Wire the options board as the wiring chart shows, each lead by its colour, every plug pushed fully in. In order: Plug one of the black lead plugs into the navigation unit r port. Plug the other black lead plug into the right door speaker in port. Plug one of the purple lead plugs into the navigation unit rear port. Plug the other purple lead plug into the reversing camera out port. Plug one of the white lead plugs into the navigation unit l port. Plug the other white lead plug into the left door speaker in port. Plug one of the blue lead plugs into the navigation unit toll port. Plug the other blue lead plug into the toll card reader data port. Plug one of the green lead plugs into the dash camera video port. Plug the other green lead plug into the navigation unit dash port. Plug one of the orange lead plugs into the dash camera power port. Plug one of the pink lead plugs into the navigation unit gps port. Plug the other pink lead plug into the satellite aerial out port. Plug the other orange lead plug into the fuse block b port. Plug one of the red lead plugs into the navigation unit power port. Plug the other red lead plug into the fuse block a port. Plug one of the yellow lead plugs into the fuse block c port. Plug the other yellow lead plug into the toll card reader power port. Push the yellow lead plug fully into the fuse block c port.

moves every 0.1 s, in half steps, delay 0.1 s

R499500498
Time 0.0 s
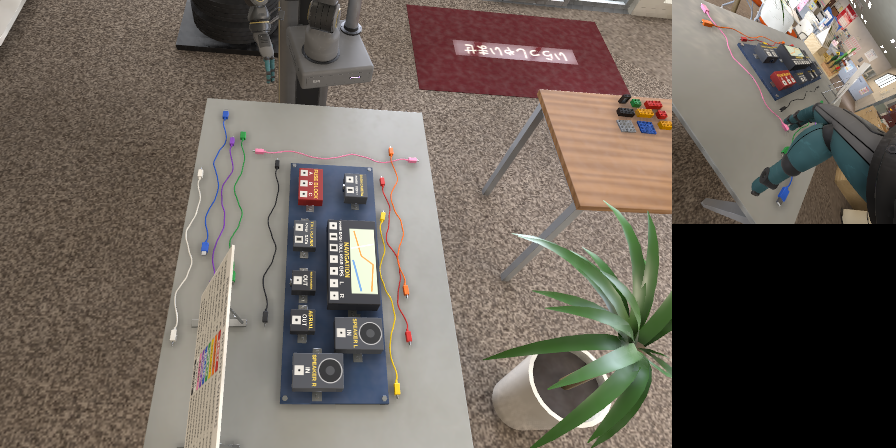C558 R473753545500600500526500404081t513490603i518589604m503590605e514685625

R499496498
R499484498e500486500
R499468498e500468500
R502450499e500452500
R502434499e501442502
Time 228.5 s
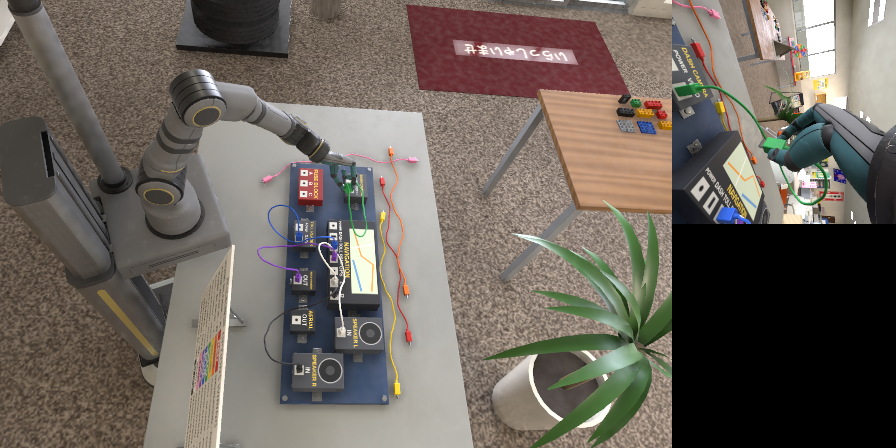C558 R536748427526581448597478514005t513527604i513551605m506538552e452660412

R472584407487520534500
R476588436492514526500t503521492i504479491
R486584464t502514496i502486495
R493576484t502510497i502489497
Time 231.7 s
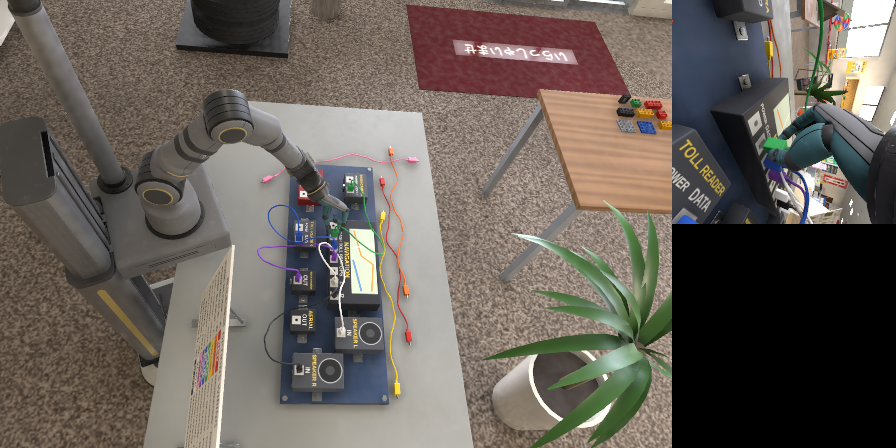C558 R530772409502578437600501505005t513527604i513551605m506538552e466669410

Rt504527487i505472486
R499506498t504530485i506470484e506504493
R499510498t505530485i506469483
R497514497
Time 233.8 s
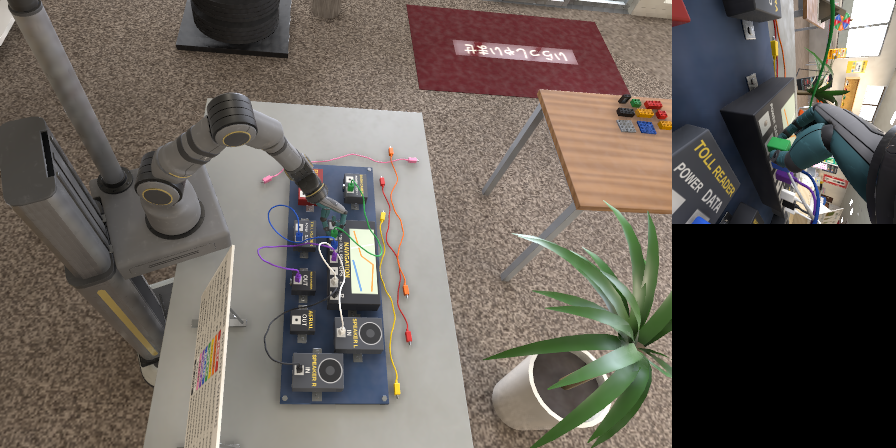C558 R529775409502578437600501505008t511526603i512555606m506538552e468671410

Rt500497500i500503499
Ri500502499
R500500500t501497501i500501500m500499504
R499498503m500499505
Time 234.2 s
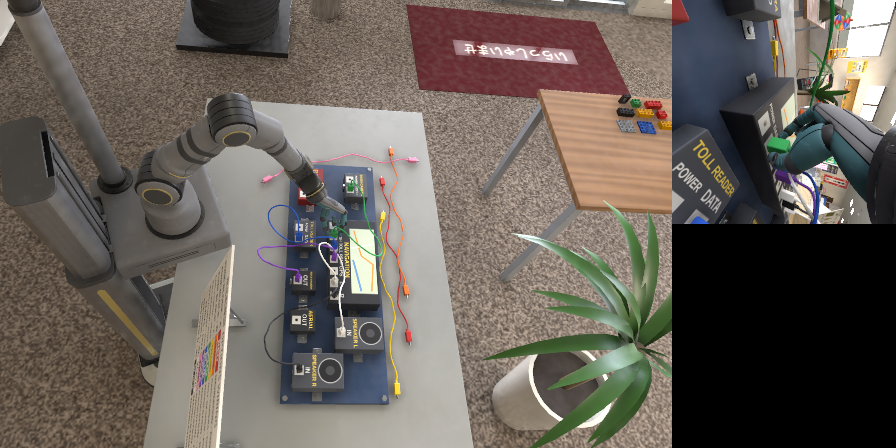C558 R530775409502578437600502505012t511523603i512558605m506538553e468671410

R498482516m500500505
R499462533i500499500m500501504
R500440548500498496500t501499500
R501424556504498489500t501498500i500501500
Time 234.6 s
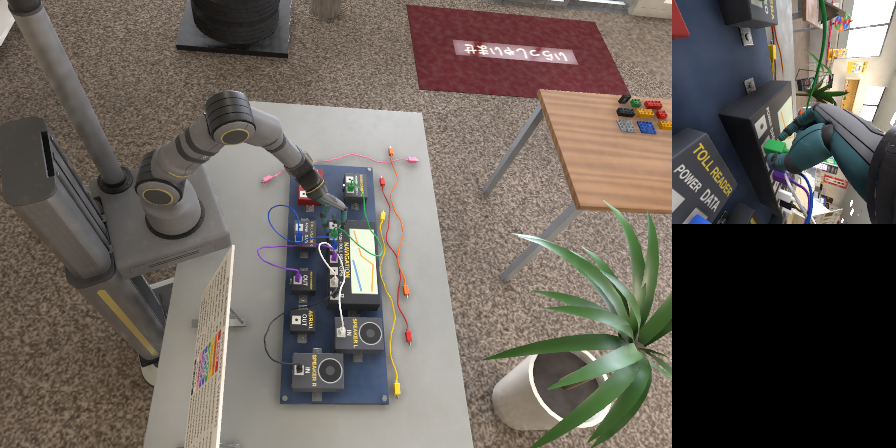C558 R529773411502578437600502505014t512522604i512558605m506537558e467670410

R505408557512494477500m500500502
R511396554519490463500
R516388550526486451500
R520388546532484444500
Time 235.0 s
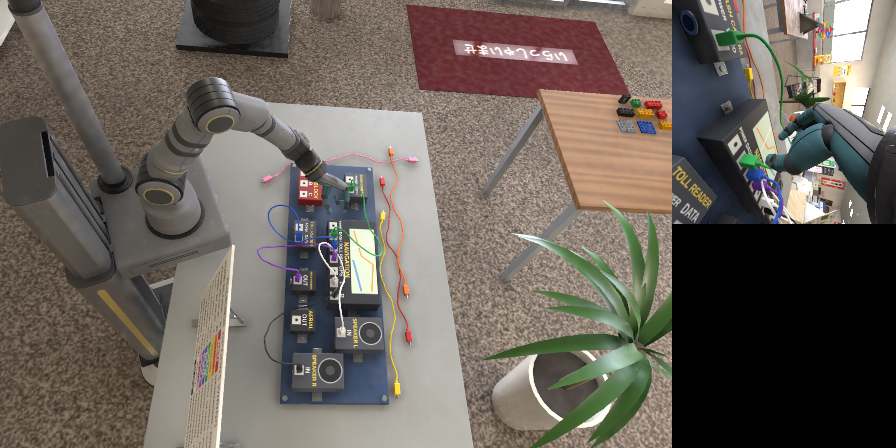C558 R531759420514580442599489508016t513520604i513559606m506538561e459664412

R522392545537482444500m500499501
R526396543541480445500
R527400545543478448500
R529402546546476451500m499500501
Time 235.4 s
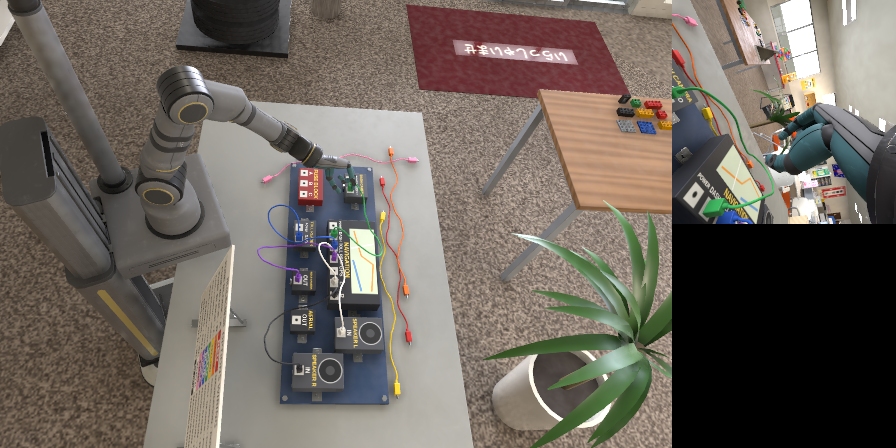C558 R534745427539582457592463512016t513520604i513559606m506537562e447658411

R531404550550474456500
R536406552552472459500
R539410557554468463500
R543414562555466467500
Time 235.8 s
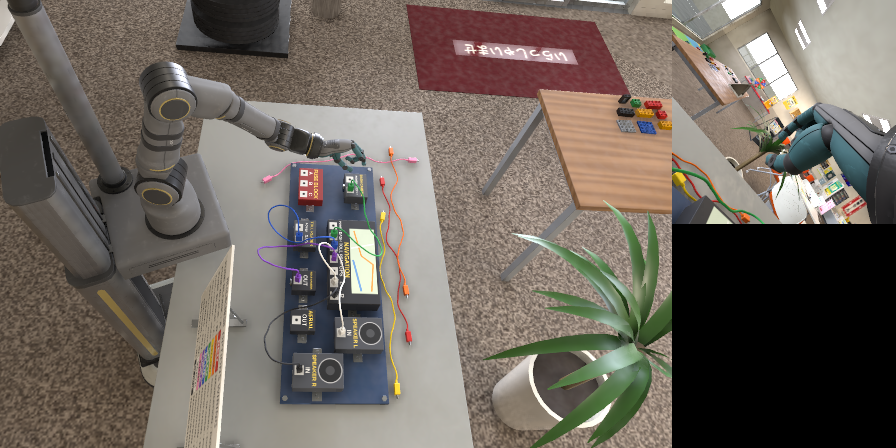C558 R540728436564576486577437510016t513520604i513559606m505537562e440656410

R550420568556462473500
R555428574555458480500
R562440582553452487500
R568454590552448494500e579526476
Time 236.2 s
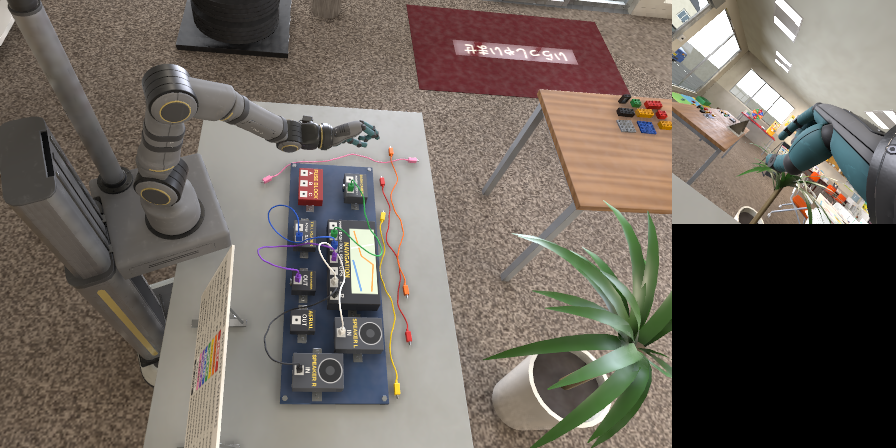C558 R548716447573565519566425504016t513520604i513559606m505537562e441656409

R575476600547446501500e602542473
R580500607541448508500e620560469
R583528608533452511500e629578476
R581552604526456515500
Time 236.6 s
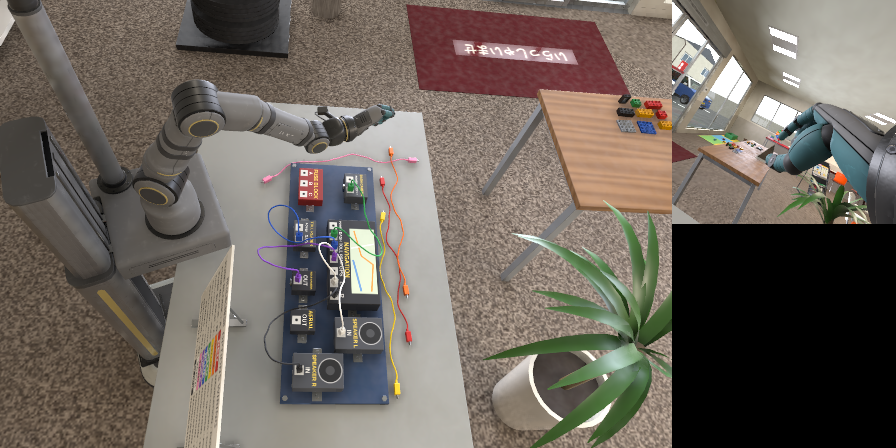C558 R558712463563557552565424504016t513520604i513559606m505537562e454661406

R573574597519464513500
R565588587512470512500
R553588571507478510500
R540578555504484509500
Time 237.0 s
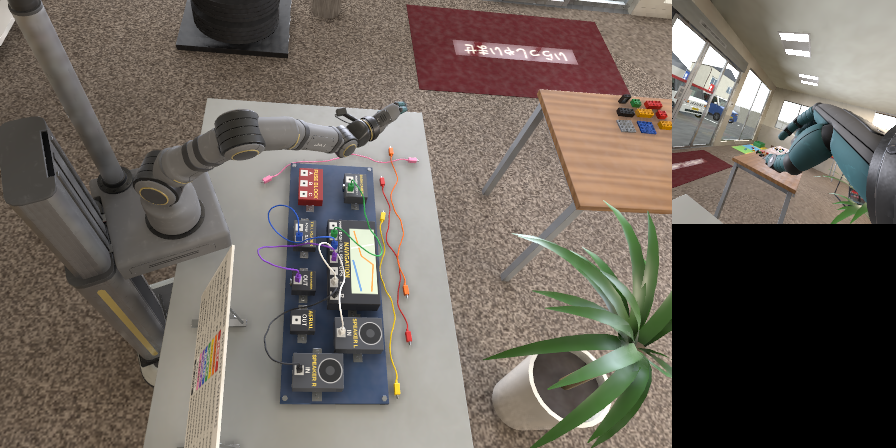C558 R569722478548555569569428510016t513520604i513559606m505537562e472675404

R524554533
R513532518
hold
hold
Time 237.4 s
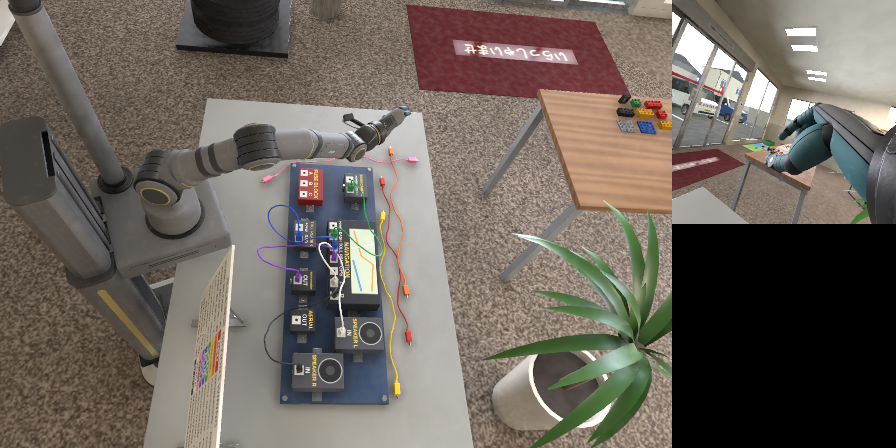C558 R573730484542556572571430512016t513520604i513559606m505537562e480685406

hold
hold
hold
B503506494
B510516483
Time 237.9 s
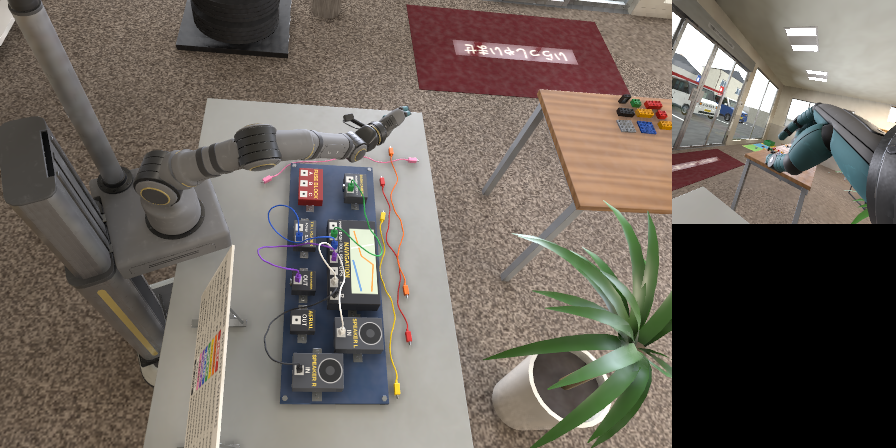C558 R573730484542556572571430512016t513520604i513559606m505537562e480686406

B517528471
B524538460
B530546450
B535552443
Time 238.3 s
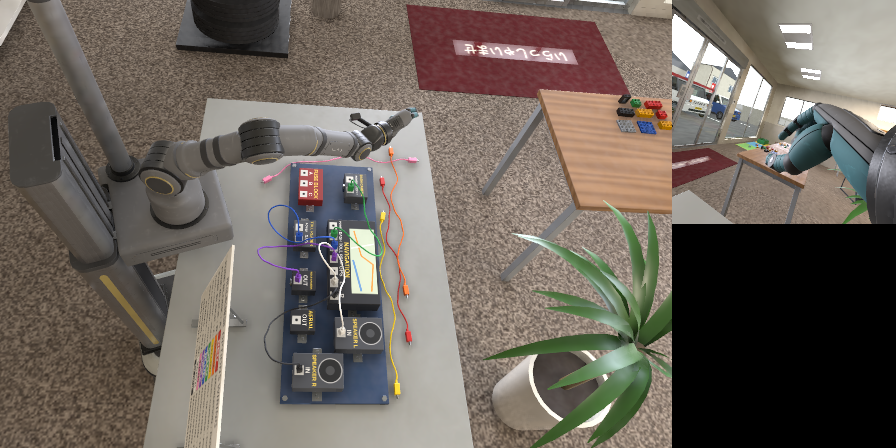C558 R580730483547555569571430507016t513520604i513559606m505537562e482686412

B537556440
B538557438
B537556440
B534551444
